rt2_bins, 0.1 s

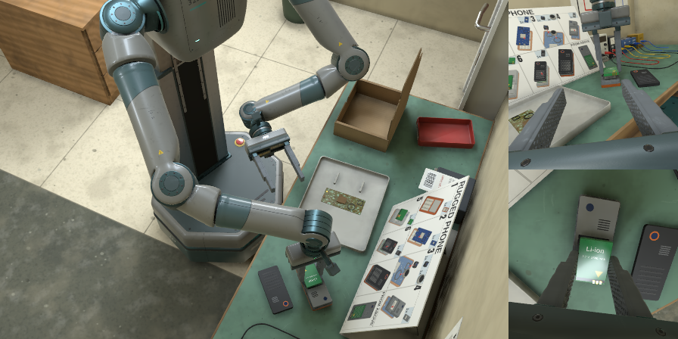R 728 -215 45, -1 0 -100, -39 -92 0, 43. L 497 -79 90, 94 -34 -6, -34 -94 0, 80. Camera 1106 -685 1428, -44 35 -83, 67 74 -4

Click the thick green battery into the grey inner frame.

0 128 128 128 128 128 128 190 128 128 128 128 128 128 95
